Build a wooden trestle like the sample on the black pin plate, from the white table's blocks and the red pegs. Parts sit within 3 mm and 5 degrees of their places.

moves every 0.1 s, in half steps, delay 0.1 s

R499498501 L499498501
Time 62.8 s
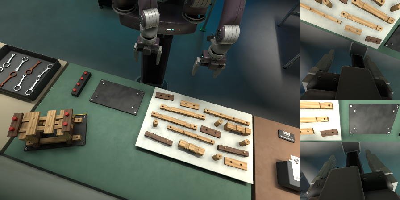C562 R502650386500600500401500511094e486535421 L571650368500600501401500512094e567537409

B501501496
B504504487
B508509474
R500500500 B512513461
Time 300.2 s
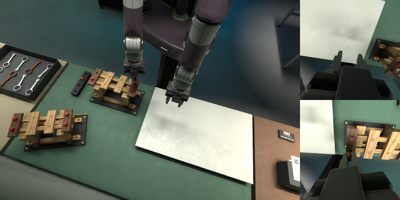C562 R488664366500600500400500504015e488547401 L534663334500600501405500530048e542539353

R496516502
R499518501
R500516503
R500512503
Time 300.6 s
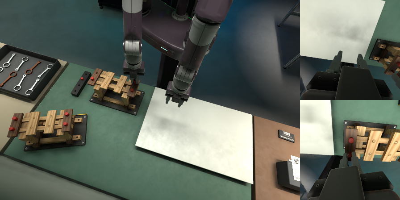C562 R487668366500600501400500504015e487549399 L534663334500600501405500530048e542539353

R500512503
R500512503
R500512503
R499512504
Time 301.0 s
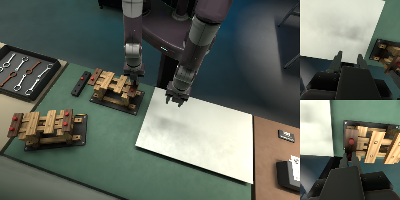C562 R487671366500600500400500504015e487551397 L535663334500600501405500530048e542539353

R499508504
hold
R500498503
hold
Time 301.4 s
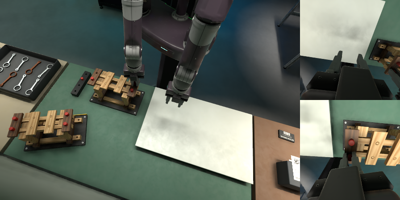C562 R487673366500600500400500504015e487553396 L534663334500600501405500530048e542539353

hold
hold
R500498503500500500515
R500498503499500499513
hold
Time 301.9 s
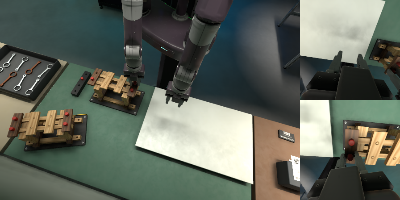C562 R487673366500600500400500504028e487553396 L534663334500600501405500530048e542539353

hold
R499492504
R499480504
R488468508
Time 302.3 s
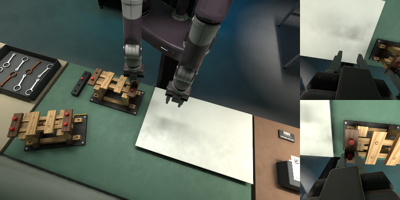C562 R487672366500600500400500504028e487552397 L534663334500600501405500530048e542539353

R470462513
R445468520
R418484529
R400496535
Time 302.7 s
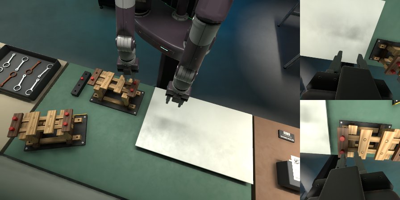C562 R478665369501600499400501503028e483547401 L535663334500600501405500530048e542539353

R395500538
R393500539
R393498539
R393500539502500504500
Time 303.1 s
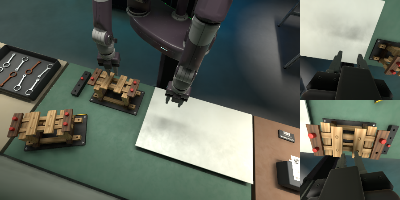C562 R455665376502600499400502504028e469546406 L534663334500600501405500530048e542539353

R395502538
R395504538
R395508538
R400524535
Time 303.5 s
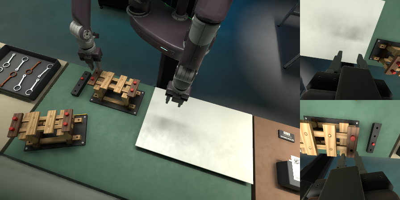C562 R436666383501600500400501503028e455548411 L534663335500600501405500530048e542539353

R411548531
R425570527
R438586525
R447590520
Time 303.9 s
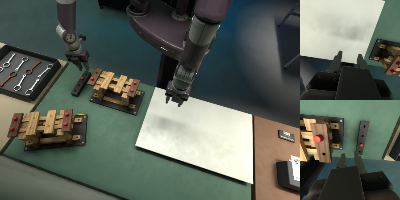C562 R416675389501600500400501504028e441558413 L534663335500600501405500530048e542539353

R453586517
R460576515
R468562515
R478544510
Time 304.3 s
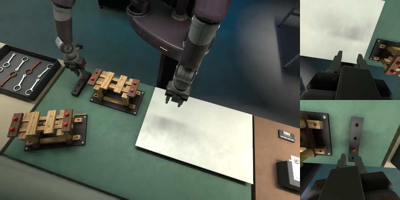C562 R405695393501600500400501503028e431575412 L534663335500600501405500530048e542539353

R486528507
R493514502
hold
R501500501
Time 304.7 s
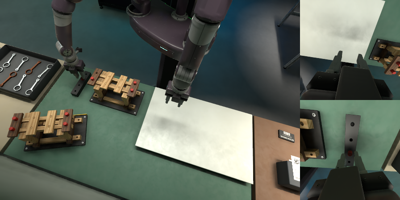C562 R402701394500600500400500503028e428582413 L534663335500600501405500530048e542539353

hold
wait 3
R503498500
hold
hold
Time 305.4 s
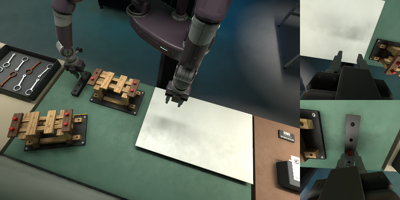C562 R402701394500600500400500504028e428582413 L534663335500600501405500530048e542539353

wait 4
R501506501
R500514503
R500520503
R500522500
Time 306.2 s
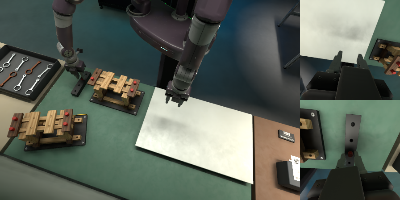C562 R402702394500600500400500503028e427583413 L534663335500600501405500530048e542539353

R501518501
R501510501
hold
hold
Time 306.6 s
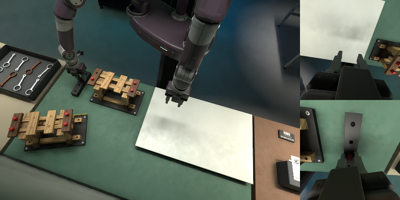C562 R402707394500600500400500504028e427587412 L534663335500600501405500530048e542539353

R501498501500500500495
hold
R501498501500500500495
hold
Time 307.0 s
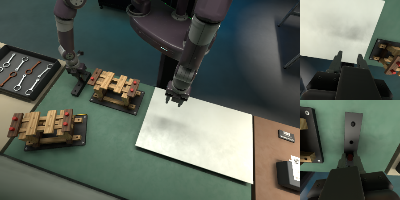C562 R402707394500600500400500504023e427587412 L534663335500600501405500530048e542539353

R501498501500500500495
hold
R501498501500500500495
hold
R501496501
R501488501
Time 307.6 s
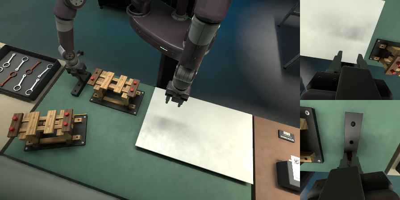C562 R402707394500600500400500503015e427587412 L534663335500600501405500530048e542539353

R501476501
R501464501
R501458501
R503460500
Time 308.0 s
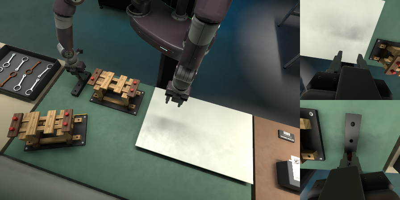C562 R402702394500600500400500504015e427583413 L534663335500600501405500530048e542539353

R507460498
R524442491
R540420485
R554414481
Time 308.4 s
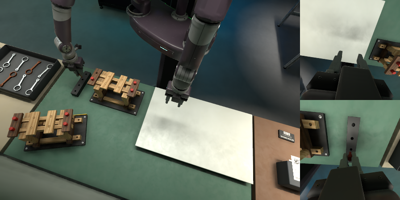C562 R404692393500600500400500504015e431574413 L534663335500600501405500530048e542539353

R561418479
R562420478
R562422478
R564434479
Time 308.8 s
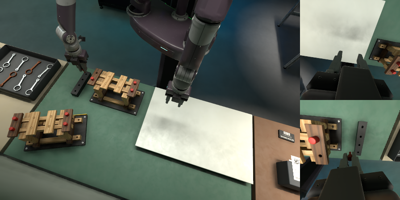C562 R416674388499600500400499504015e442557413 L534663335500600501405500530048e542539353

R562450478
R555472480
R547492483
R533502489
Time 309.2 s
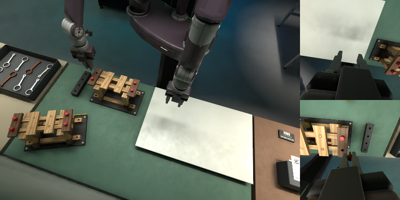C562 R427664384499600500400499504015e453548413 L534663335500600501405500530048e542539353

R521502494
hold
hold
hold
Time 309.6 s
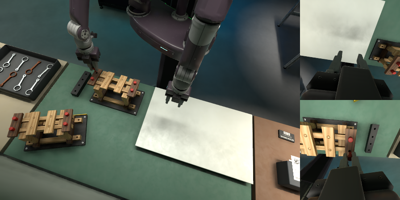C562 R434664382500600501400500503015e456548411 L534663334500600501405500530048e542539353

hold
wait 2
R504506501
R506512502
R503516503
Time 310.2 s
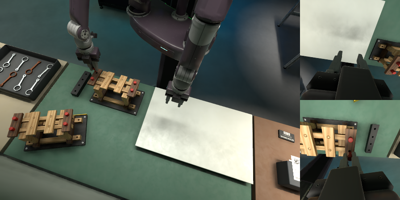C562 R434665382500600501400500504015e455548411 L534663335500600501405500530048e542539353

R501516501
R501516501
R501514501
R500514503
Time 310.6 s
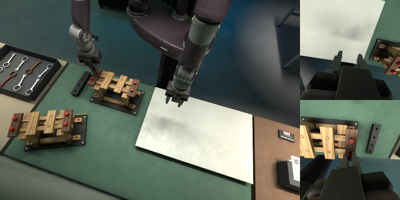C562 R434668382500600501400500504015e454551409 L534663335500600501405500530048e542539353

R500512503
R501512501
R501512501
hold
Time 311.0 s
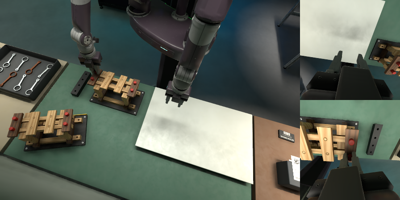C562 R434672382500600501400500504015e453553408 L534663335500600501405500530048e542539353

hold
hold
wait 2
R500498503500500500515
R500498503500500500513
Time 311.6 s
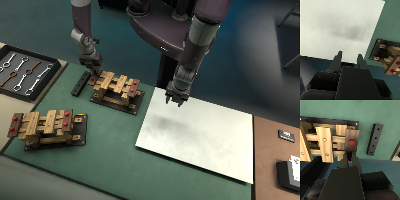C562 R434673382500600500400500504015e453554408 L534663335500600501405500530048e542539353

hold
hold
R501492501
R502480504
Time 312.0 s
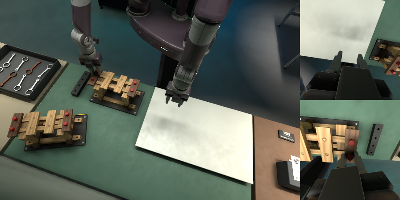C562 R434673382500600501400500503028e453554408 L534663335500600501405500530048e542539353

R495464514
R484448531
R469444553
R458452575500500500500
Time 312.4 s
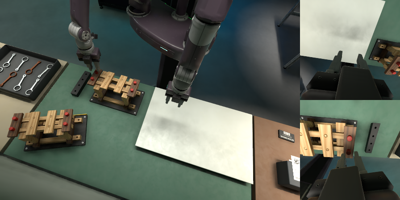C562 R433665385500600500400500503028e454548413 L534663334500600501405500530048e542539353

R453462587500500500540
R452468588500500500540
R457474576501500501540
R466484563503500500526
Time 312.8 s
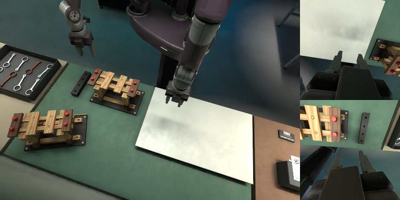C562 R423657401500600499400501503068e452541426 L534663335500600501405500530048e542539353

R476490545
R485494529
R493496517
R498498509
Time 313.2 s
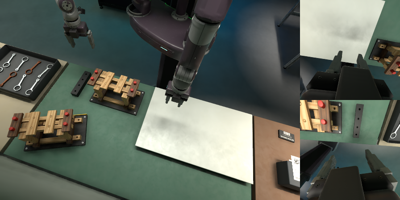C562 R417654411501600500400501503094e450540432 L534663335500600501405500530048e542539353

R502498504501500501500
hold
hold
hold
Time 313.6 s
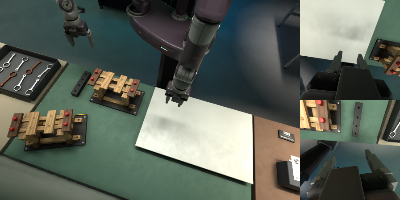C562 R416654412500600500400500503094e450539432 L534663335500600501405500530048e542539353

hold
hold
hold
hold
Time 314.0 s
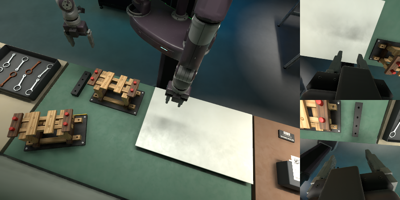C562 R416654412500600500400500503094e450539432 L534663335500600501405500530048e542539353

hold
hold
hold
hold
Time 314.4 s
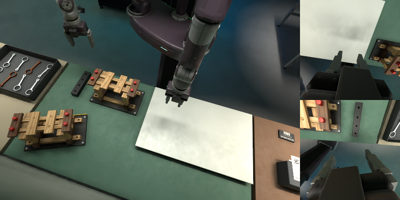C562 R416654412500600500400500503094e450539432 L534663335500600501405500530048e542539353

done
